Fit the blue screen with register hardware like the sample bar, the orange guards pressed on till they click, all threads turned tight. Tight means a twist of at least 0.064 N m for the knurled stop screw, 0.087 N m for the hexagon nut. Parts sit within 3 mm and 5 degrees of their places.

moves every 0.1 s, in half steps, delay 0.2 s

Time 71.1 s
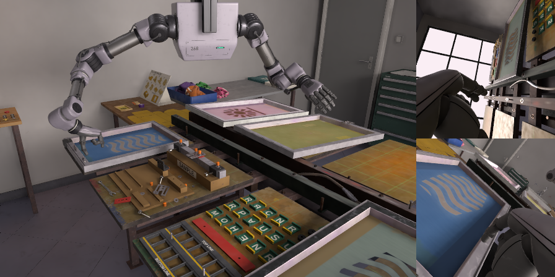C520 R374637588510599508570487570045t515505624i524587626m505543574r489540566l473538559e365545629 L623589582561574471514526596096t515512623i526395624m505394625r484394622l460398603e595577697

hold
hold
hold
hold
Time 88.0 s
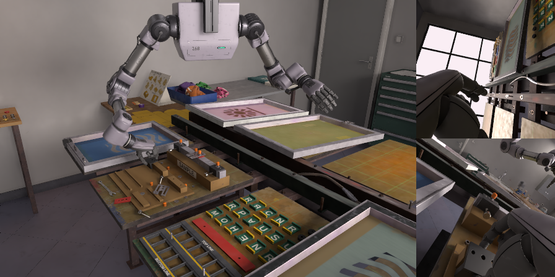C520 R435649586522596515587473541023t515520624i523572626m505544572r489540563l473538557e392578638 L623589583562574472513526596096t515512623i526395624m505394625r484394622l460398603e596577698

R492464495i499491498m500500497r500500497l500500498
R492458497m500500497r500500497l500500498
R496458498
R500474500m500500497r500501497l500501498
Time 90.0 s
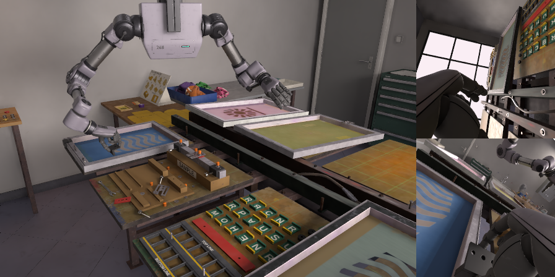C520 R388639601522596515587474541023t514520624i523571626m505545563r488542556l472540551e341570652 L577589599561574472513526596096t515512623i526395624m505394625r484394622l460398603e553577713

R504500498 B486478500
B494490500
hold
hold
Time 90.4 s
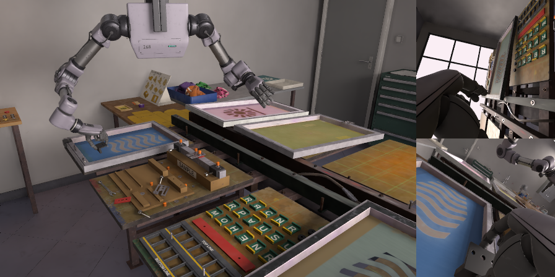C520 R373639606522596515587474541023t514520624i523571626m505545563r488542556l472540551e324570658 L563589604561574472513526596096t515512623i526395624m505394625r484394622l460398603e537577719

hold
hold
hold
R500482500
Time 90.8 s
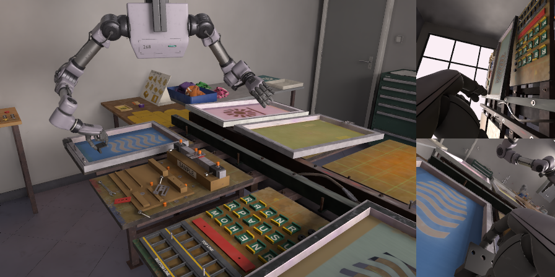C520 R374639606522596515587474541023t514520624i523571626m505545563r488542556l472540551e324570658 L564589603561574472513526596096t515512623i526395624m505394625r484394622l460398603e537577719

R496464498
R481454484498500504500
R465460467493502507500t503509498r500501500
R446474449489502511500
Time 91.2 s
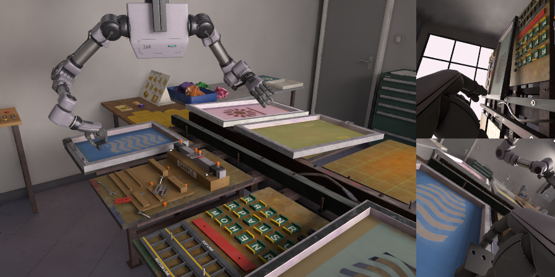C520 R373634605522596515588474541023t514520624i523571626m505545563r488542556l472540551e321567657 L563589603561574472513526596096t515512623i526395624m505394625r484394622l460398603e537577719

R435490440487504513500
R439508442489504511500
R450518455491502509500
R470528473493500507500
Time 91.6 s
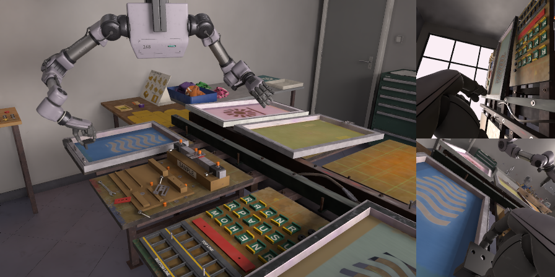C520 R362630595514599507590484540023t516520624i523571626m505545563r488543556l472540551e314557651 L563589603561574472513526596096t515512623i526395624m505394625r484394622l460398603e537577719

R489532491
R500522500
hold
R500500500t500510499
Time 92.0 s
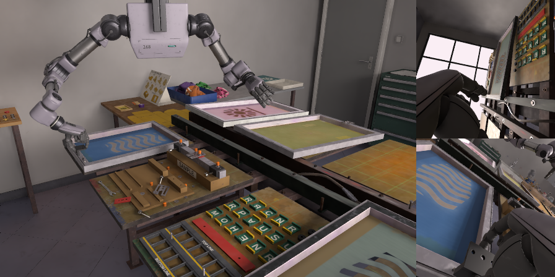C520 R356635590511599504591489541023t516519624i523571626m505545563r488543556l472540551e317561649 L563589604561574472513526596096t515512623i526395624m505394625r484394622l460398603e537577719

hold
R502502500
R500514498496498504500
R502528498491494505500
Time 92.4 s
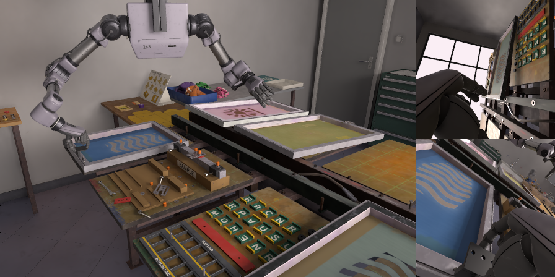C520 R356636590510599503591489541023t515520624i523571626m505545563r488543556l472540551e318562649 L563589604561574472513526596096t515512623i526395624m505394625r484394622l460398603e537577719

R504536498492494503500
R502530498494496503500
R498518498
hold
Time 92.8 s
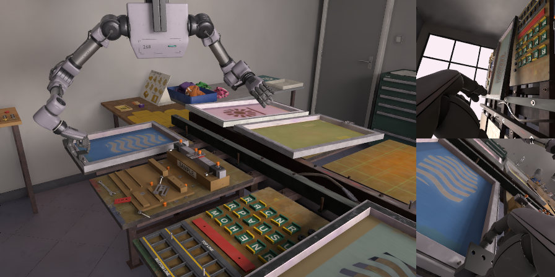C520 R357641589508600499590493544023t515520624i523571626m505545563r488543556l472540551e321567650 L563589604561574472513526596096t515512623i526395624m505394625r484394622l460398603e537577719

hold
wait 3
R502500500
hold
hold
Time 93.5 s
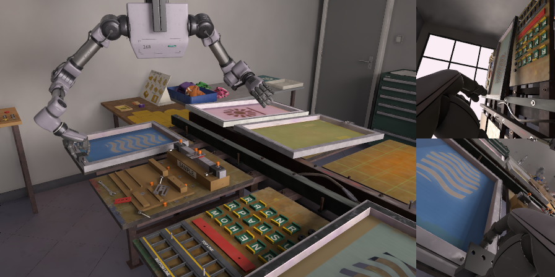C520 R356643589507600498589494544023t515520624i523571626m505545563r488543556l472540551e323569651 L563589603561574472513526596096t515512623i526395624m505394625r484394622l460398603e537577719

hold
R500504500
R498508500
R498512500
R498512500
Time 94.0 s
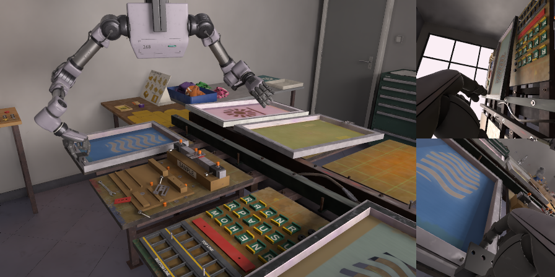C520 R357643589507600498589494544023t515520624i523571626m505545563r488543556l472540551e323569651 L563589603561574472513526596096t515512623i526395624m505394625r484394622l460398603e537577719

R500512500502500496500
R500512498505500494500
R498514498505500492500
R498516498505500492500
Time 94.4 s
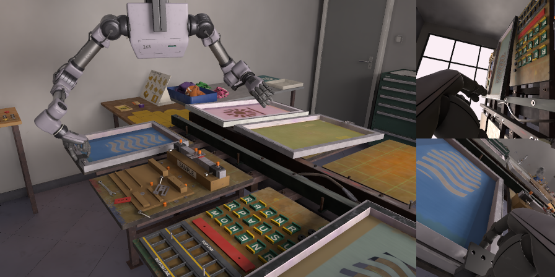C520 R357646589508600499589493544023t515520624i523571626m505545563r488543556l472540551e325571650 L563589604561574472513526596096t515512623i526395624m505394625r484394622l460398603e537577719

R500518498
R502520500
hold
R500506500
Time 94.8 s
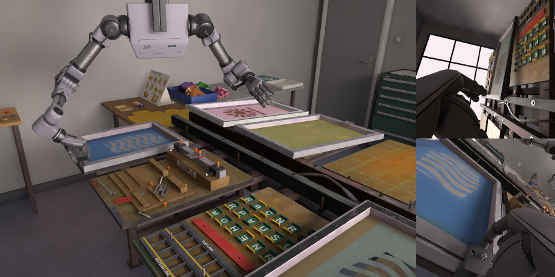C520 R356649589513599502589488544023t515520624i523571626m505545563r488543556l472540551e329574648 L563589604561574472513526596096t515512623i526395624m505394625r484394622l460398603e537577719

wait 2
R502502500
R502500500500500502500
R502498500498500504500
R502498500498500504500
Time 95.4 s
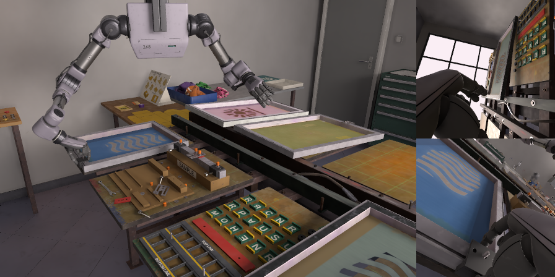C520 R356650589513599502589488544023t515520624i523571625m505545563r488543556l472540551e330574648 L563589603561574472513526596096t515512623i526395624m505394625r484394622l460398603e537577719

hold
hold
R500498502
hold
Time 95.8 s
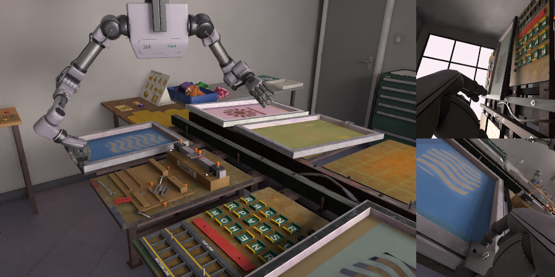C520 R356650589510599501589490544023t515520624i523570625m505545563r488543556l472540551e329574649 L563589604561574472513526596096t515512623i526395624m505394625r484394622l460398603e537577719

R500498502
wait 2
R502500502498500504500
R502500502497500506500
R502498502495500506500
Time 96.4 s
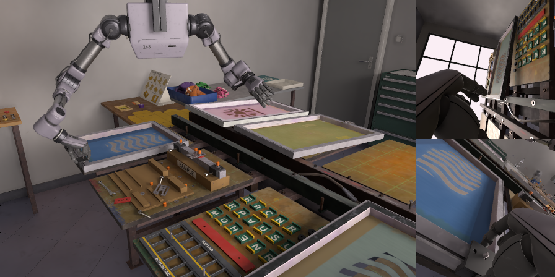C520 R356650589510599501589490544023t515520624i523570625m505545563r488543556l472540551e329574649 L563589603561574472513526596096t515512623i526395624m505394625r484394622l460398603e537577719

R500498500495500506500
hold
hold
hold
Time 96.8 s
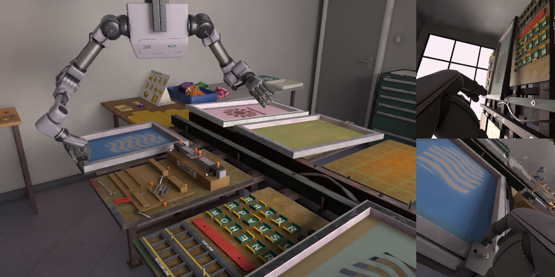C520 R356649590506600498589495544022t515520624i523570625m505545563r488543556l472540551e328573651 L563589603561574472513526596096t515512623i526395624m505394625r484394622l460398603e537577719

R500502502
R500506502
hold
R500508500
R500510500
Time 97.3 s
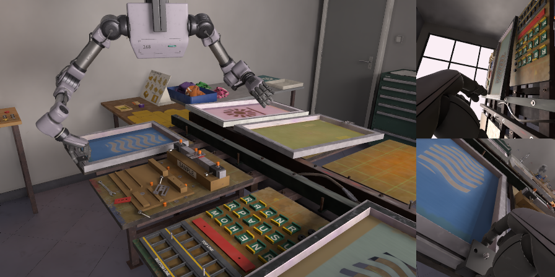C520 R356650590506600498589496544022t515520624i523570625m505545563r488543556l472540551e328573651 L563589603561574472513526596096t515512623i526395624m505394625r484394622l460398603e537577719

R500512500
R500514500
R500514500
hold
